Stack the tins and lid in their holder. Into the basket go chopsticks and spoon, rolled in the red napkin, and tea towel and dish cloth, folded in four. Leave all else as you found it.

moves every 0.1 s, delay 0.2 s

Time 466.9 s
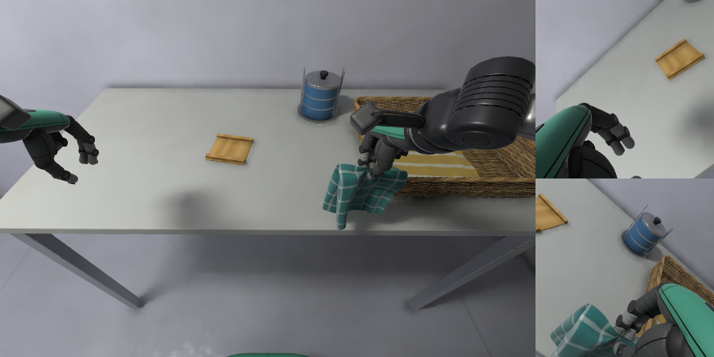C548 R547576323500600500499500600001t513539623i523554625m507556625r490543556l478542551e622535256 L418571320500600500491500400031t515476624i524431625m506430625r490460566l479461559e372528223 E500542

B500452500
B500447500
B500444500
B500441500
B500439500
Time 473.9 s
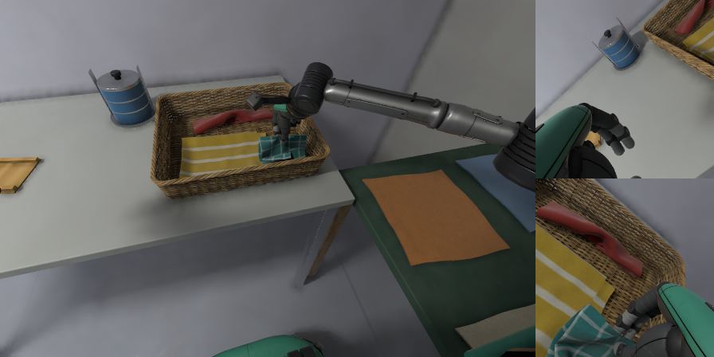C549 R512601371500600500479500598001t513539623i523554625m507556625r490543556l478542551e589547303 L397571297500600500517500401031t515476624i524431625m506430625r490460566l479461559e377527191 E485544

R494514519501503500500e483503508
R494512520
R494508519
R495505517
R497502513
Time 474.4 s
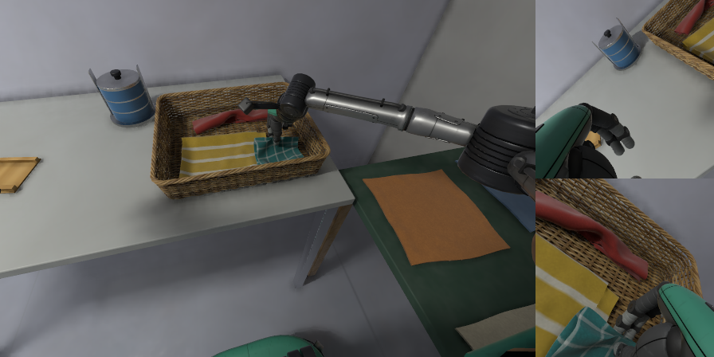C549 R508609381500600500484500599001t513539623i523554625m507556625r490543556l478542551e580549306 L397570297500600500517500401031t515476624i524431625m506430625r490460566l479461559e377527191 E485544

R498501509
R499500505
hold
hold
R500499500
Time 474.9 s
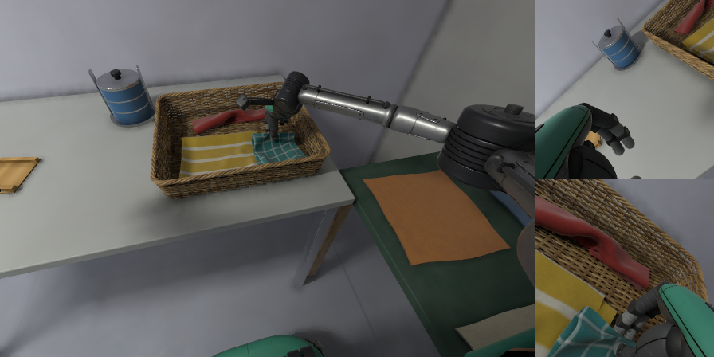C549 R507611386500600500484500599001t513539623i523554625m507556625r490543556l478542551e576550308 L397570297500600500517500401031t515476624i524431625m506430625r490460566l479461559e377527191 E485544

hold
R499501503501500500500
R499503505503499501500
R499505506504499501500
R501505506503499500500
R500503504502499500500
hold
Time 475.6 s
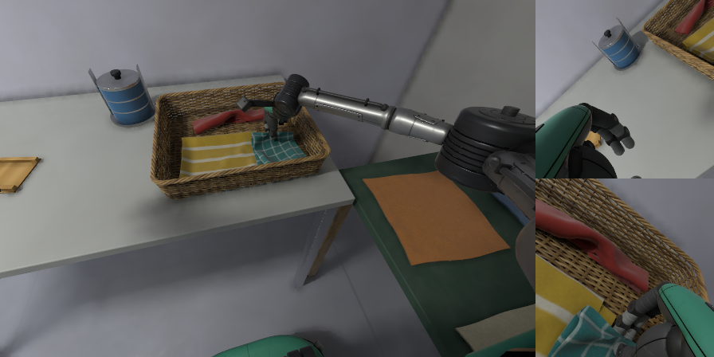C549 R507612389499600504483496598001t513539623i523554625m507556625r490543556l478542551e575551307 L397570297500600500517500401031t515476624i524431625m506430625r490460566l479461559e377527191 E485544

hold
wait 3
R500499501t504510496i499497498m499495497r500499502l500499501
R499499502t503495500i500508500m500506499r500498506l501498505
R499499502501500501500t502485501i500515500m500513500l500499505
R500499502t501482502i501516501m500515501r500499508l501499507
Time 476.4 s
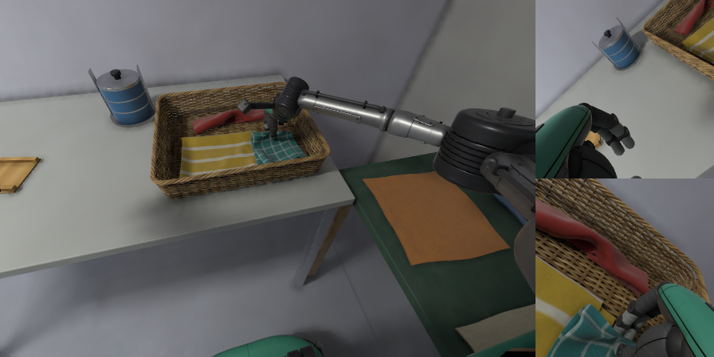C549 R507612390499600505482495598002t513539623i523555625m506557625r490542557l478541551e575551308 L397570297500600500517500401031t515476624i524431625m506430625r490460566l479461559e377527191 E485544

R500500502t500487501i501510501m500510501
Rt500495500m500503500r500499503l501499503
R499499501501500500500r500500501
hold
R500500500
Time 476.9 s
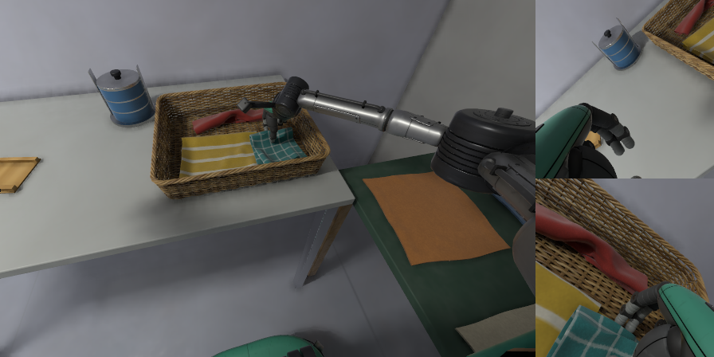C549 R506612391499600506482494598034t515523624i524571626m506571625r490540566l479539559e574551308 L397570297500600500517500401031t515476624i524431625m506430625r490460566l479461559e377527191 E485544

hold
hold
R499495507502500500500
R497489513505500501500
R497480512
R499472507502499500500
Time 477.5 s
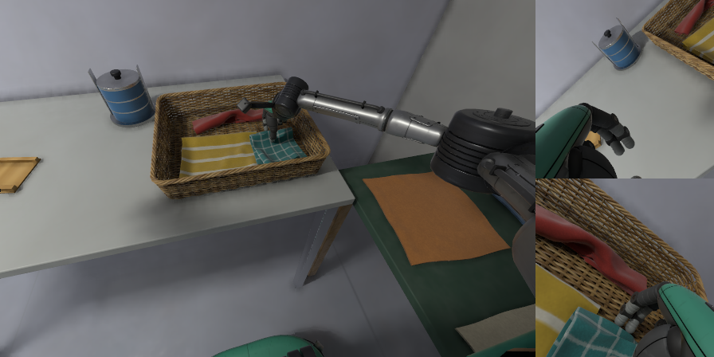C549 R506611393498600509482491598034t515522624i524571626m506571625r490540566l479539559e573551308 L397570297500600500517500401031t515476624i524431625m506430625r490460566l479461559e376527191 E485544

R502464502501498500500e507483502
R504462497499497500500
R508464492497497499500
R511470488497497499500
R516473484497497499500
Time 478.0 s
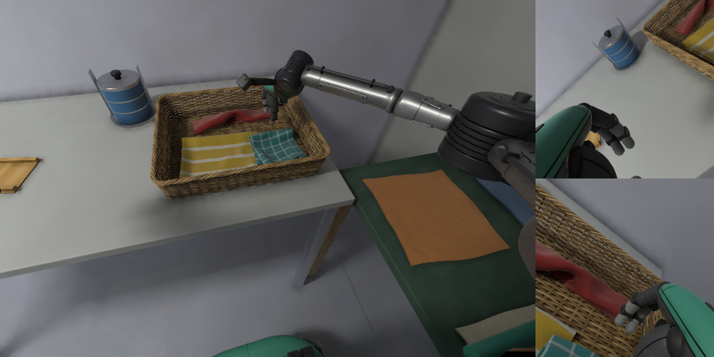C549 R507595395498599511479489597034t515522624i524571626m506571625r490540566l479539559e577544309 L397571297500600500517500401031t515476624i524431625m506430625r490460566l479461559e377527191 E485544

R519475481497497499500
R521476478497497499500
R522477477496496499500
R524479475496496499500
R525480474497497499500
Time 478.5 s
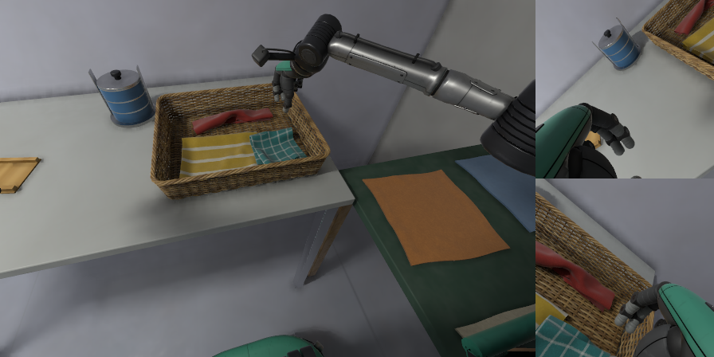C549 R516581385499600506473494596034t515522624i524571626m506571625r490540566l479539559e590539303 L397571297500600500517500401031t515476624i524431625m506430625r490460566l479461559e376527191 E485544

R523483475497497499500e524489484
R520486478497497500500
R516490483497498500500
R512494488
R506496494
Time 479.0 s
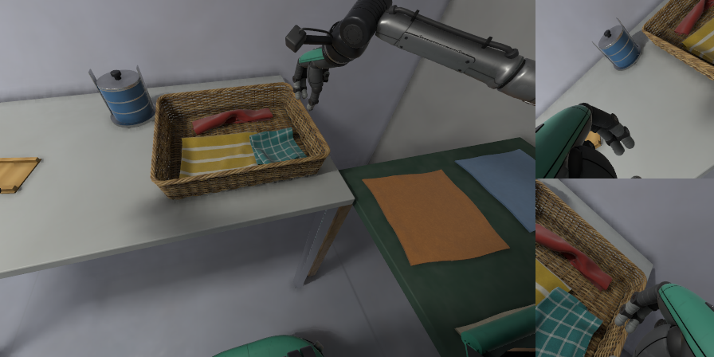C549 R527572372500600502468498595034t515522624i524571626m506571625r490540566l479539559e602535295 L397571297500600500517500401031t515476624i524431625m506430625r490460566l479461559e376527191 E485544

R502499498
hold
R500500500
R499500501
R496504504500499498500
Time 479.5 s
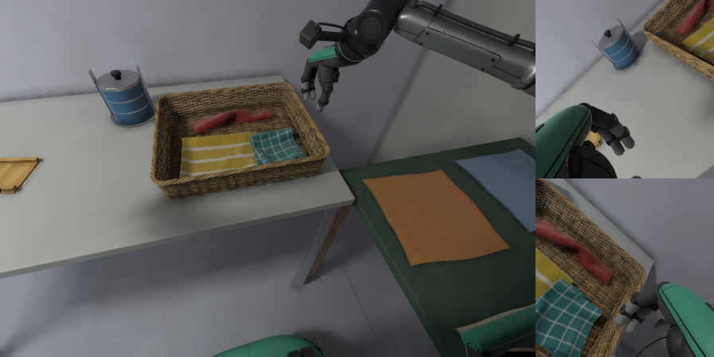C549 R530571369500600500467500595034t515522624i524571626m506571625r490540566l479539559e604534294 L397571297500600500517500401031t515476624i524431625m506430625r490460566l479461559e377527191 E485544

R492509509501499497500
R487514514502500496500
R484518517502500495500
R483521518502500494500
R483522518503500493500
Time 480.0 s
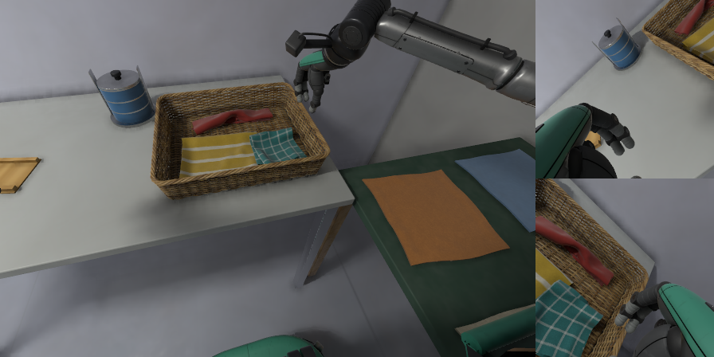C549 R525576375506600502467500594034t515522624i524571626m506571625r490540566l479539559e597536299 L397571297500600500517500401031t515476624i524431625m506430625r490460566l479461559e376527191 E485544

R484523517503500493500
R486524516503500494500
R489525514503500495500e480506510
R492527511502500496500e484506507
R495529508
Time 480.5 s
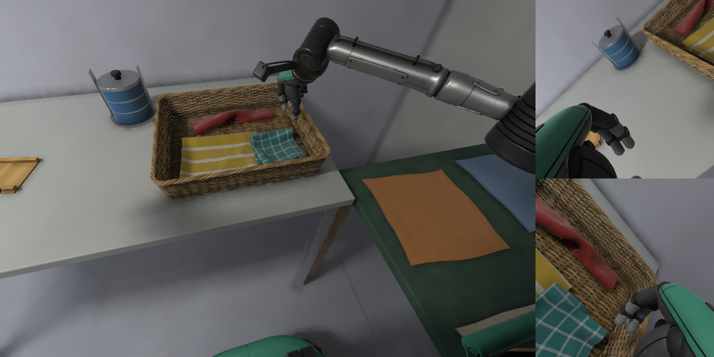C549 R518589384517598505467501594034t515522624i524571626m506571625r490540566l479539559e585540306 L397571297500600500517500401031t515476624i524431625m506430625r490460566l479461559e377527191 E485544

R497531506501500499500
R499533505
R499532504
R499528504
R499523504
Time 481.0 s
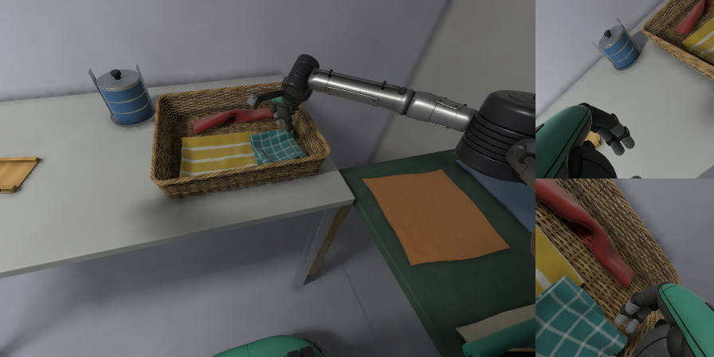C549 R516606388520598506467501594034t515522624i524571626m506571625r490540566l479539559e579546307 L397570297500600500517500401031t515476624i524431625m506430625r490460566l479461559e376527191 E485544

R499518504
R499513502
hold
R500502500i499500500
hold
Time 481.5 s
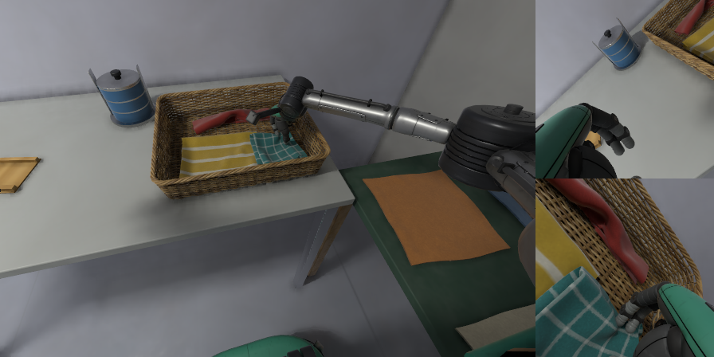C549 R516614389520598507467500594033t515522624i524570625m506571625r490540566l479539559e576550307 L397570297500600500517500401031t515476624i524431625m506430625r490460566l479461559e377527191 E485544

hold
R501501500
R501497500
R501486500e503491502
R500473500i501500500
R500462499
R501455498
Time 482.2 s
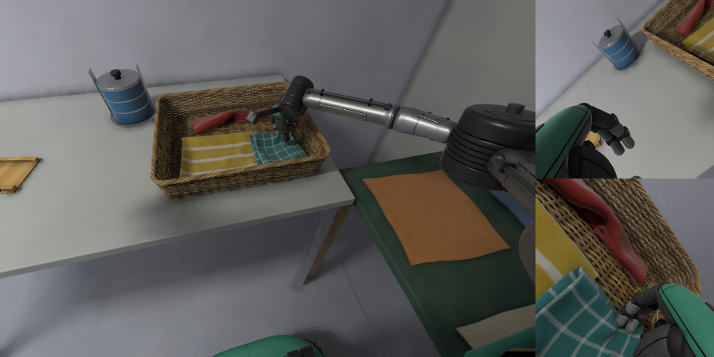C549 R516610389520598507467500594033t515522624i523571626m506571625r490540566l479539559e578547308 L397570297500600500517500401031t515476624i524431625m506430625r490460566l479461559e377527191 E485544

R503454494499500502500
R507457489498500504500
R513461481498500505500e526484490
R518463474497500507500
R521465469497500508500
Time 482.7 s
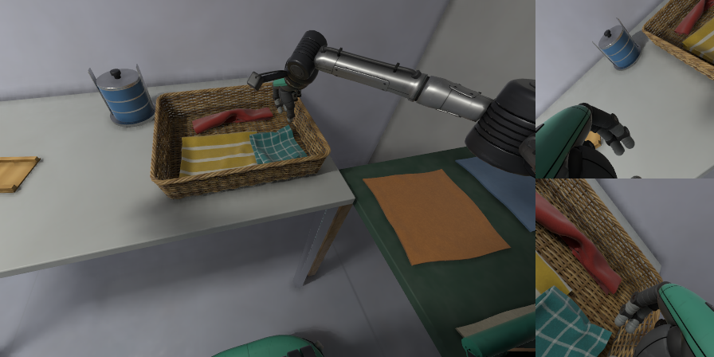C549 R518588386516599506467500594033t515522624i524570625m506571625r490540566l479539559e586539306 L397570297500600500517500401031t515476624i524431625m506430625r490460566l479461559e377527191 E485544

R523469467497500507500
R521473469497500506500
R518479473497500505500
R514485479497500504500
R510490486498500503500
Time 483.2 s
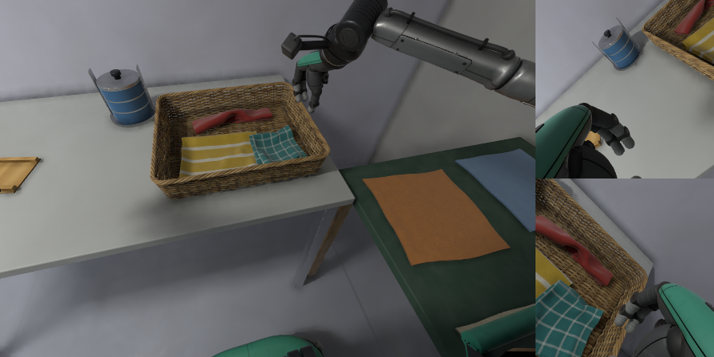C549 R528571370504600502467499594033t515522624i524570625m506571625r490540566l479539559e603535294 L397570297500600500517500401031t515476624i524431625m506430625r490460566l479461559e376527191 E485544

hold
R501499499
R499500500499500500500
hold
R501499499t500496500i500505500m500505500 Lt500504500i500495500m500495500
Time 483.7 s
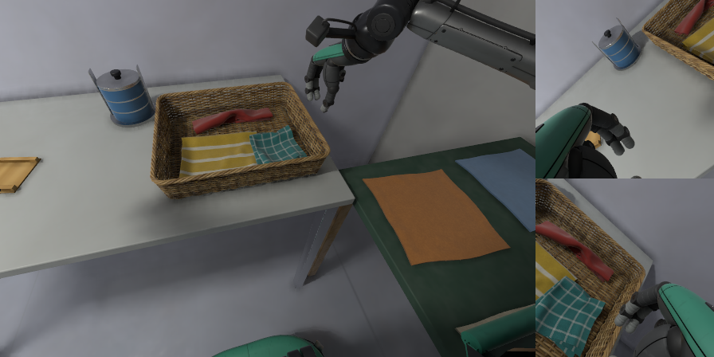C549 R531568365500600500467500594033t515522624i524570625m506571625r490540566l479539559e606534291 L397570297500600500517500401031t515476624i524431625m506430625r490460566l479461559e376527191 E485544

R503499496t500490500i500511500m500510500 L501499500t500510500i500490500m500490500
R505499492t500485500i500515500m500515500 L501498500t500515500i500485500m500485500
R508499488t500482500i500517500m500517500 L501497499t500518500i500483500m500483500
R510499486t500482500i499517500m500518500 L501497499t500518500i500483500m500483500
R510499485t500483500i499516500m500518500 L501497499t500515500i500483500m500483500
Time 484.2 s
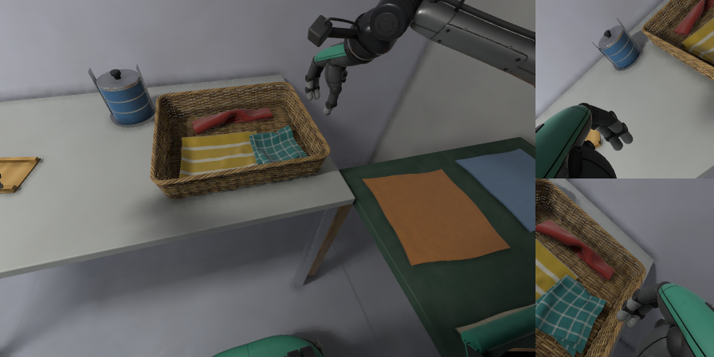C549 R532568362500600500467500594058t515511624i524583626m506583625r490540566l479539559e609533289 L397570297500600500517500401055t515488625i524418625m506418625r490460566l479461559e377527191 E485544

R510498484t500486499m500514500 L502497499t500516498i500485499m500484500
R510498484i500507499 L502497499
R510498484i500504499 L501497500m500495500
R510499484 L501497500
R510499484 L501497500
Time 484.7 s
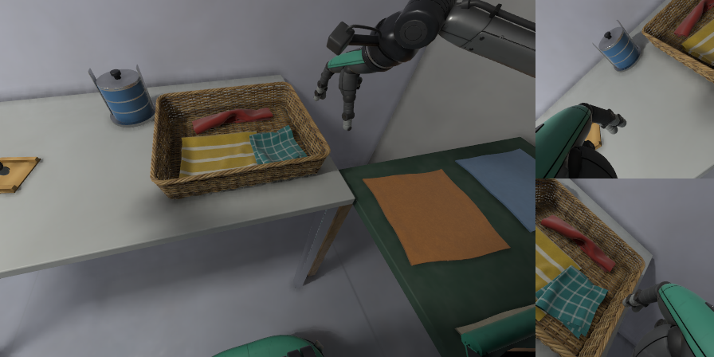C549 R538567354500600500467500594096t515489623i523604625m506606626r490540566l479539559e615532281 L398568296500600500517500401096t515511623i524395624m506394625r490460566l479461559e376527191 E485544

R510498484 L501497499
R510498484499499500500 L501497499
R510498485 L501496499
R510498485 L502496500
R510498484 L502497500
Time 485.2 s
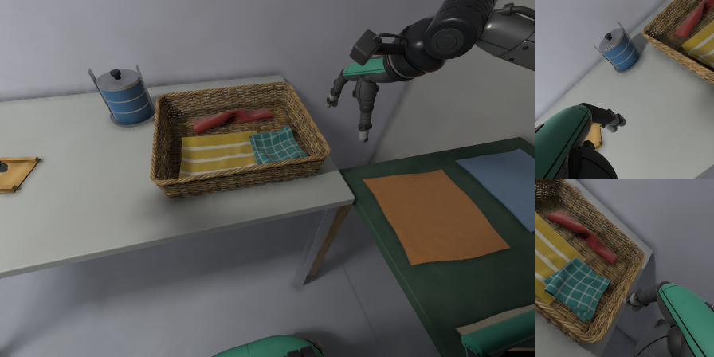C549 R543566345500600500466500594096t515488623i523604625m506606626r490540566l479539559e620530272 L398567296500600500517500401096t515512623i524394624m506393625r490460566l479461559e377527191 E485544

R510499485 L501498499
R509499487 L501497499
R507499489
R505499492 L501499500
R503499494 L501499500
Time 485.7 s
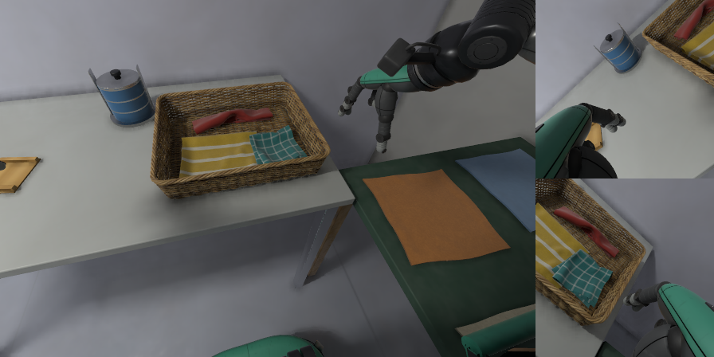C549 R548566338500600500466500594096t515488623i523604625m506606626r490540566l479539559e623528263 L399565296500600500517500401096t515512623i524394624m506393625r490460566l479461559e376527191 E485544

hold
hold
hold
hold
hold
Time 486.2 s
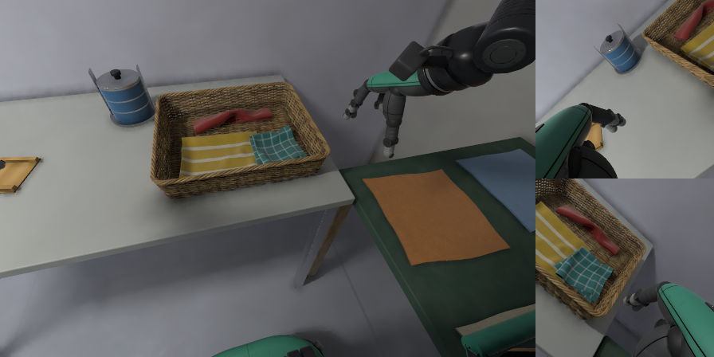C549 R549565336500600500466500594096t515488623i523604625m506606626r490540566l479539559e624528261 L399565296500600500517500401096t515512623i524394624m506393625r490460566l479461559e376527191 E485544

hold
hold
hold
hold
hold
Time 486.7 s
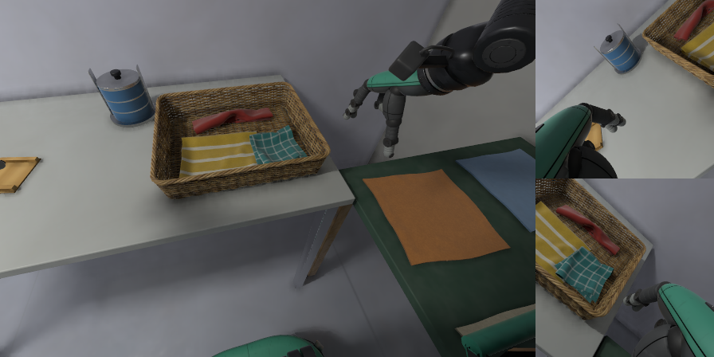C549 R549565336500600500466500594096t515488623i523604625m506606626r490540566l479539559e624528261 L399565296500600500517500401096t515512623i524394624m506393625r490460566l479461559e376527191 E485544

hold
hold
hold
hold
hold
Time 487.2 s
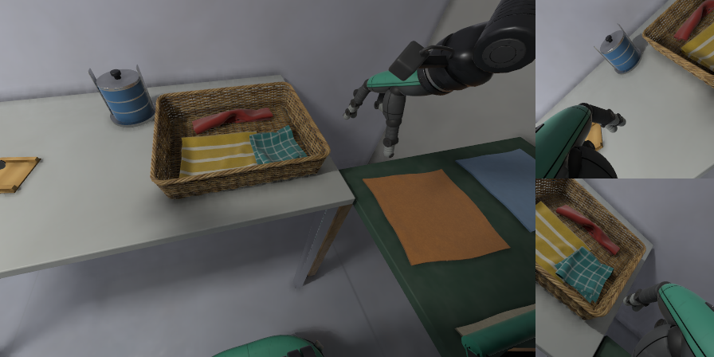C549 R549565336500600500466500594096t515488623i523604625m506606626r490540566l479539559e624528261 L399565296500600500517500401096t515512623i524394624m506393625r490460566l479461559e376527191 E485544

done
